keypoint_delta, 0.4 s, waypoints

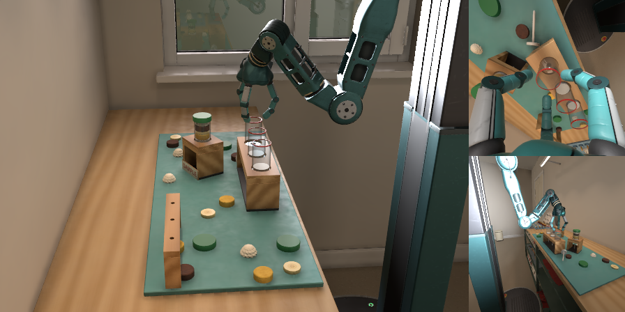R 54 501 1436, -4 100 1, 56 3 -83, 55, tips 0 -36 152, 31 18 152, -31 18 152. Base. Camera 703, 0 40 92, 100 0 0

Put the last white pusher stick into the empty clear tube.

R501498552494499460469495501t500510499i490494498m510494498 B500500500
